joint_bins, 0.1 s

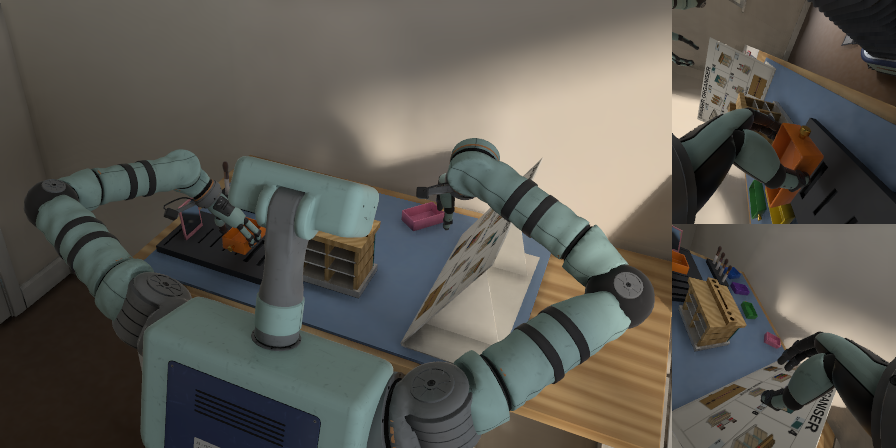R joints 111 68 -60 110 110 -91 74, 542 -102 1081, 8 4 -100, 90 42 9, 40, tips 13 13 105, 18 66 106, 3 66 105. L joints 81 97 -73 100 153 -61 -75, 530 345 889, 34 0 -94, 1 100 1, 53, tips 13 -7 104, 18 -72 105, 3 -72 105. Torso joints 145. Base. Camera -504 -352 1799, 75 33 -58, 42 -91 2

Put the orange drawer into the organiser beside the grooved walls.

128 128 128 128 128 128 128 129 128 128 128 128 128 128 128 128 128 131 132 131 148 117 136 144 120 128 128 128 128 128 128 128 128 128 128 128 128 128
